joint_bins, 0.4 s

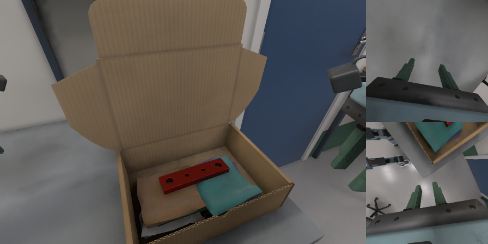R joints 143 59 -80 122 116 -103 -22, 401 -248 154, 0 8 -100, 100 -1 0, 28. L joints 147 70 -95 111 106 -100 -20, 456 363 113, 4 -6 -100, -89 -45 0, 62. Torso joints 312. Base. Head 0 36. Camera 231 1 369, 81 0 -59, 0 -100 0

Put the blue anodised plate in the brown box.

128 128 128 128 128 128 128 66 128 128 128 128 128 128 128 143 128 149 174 97 128 128
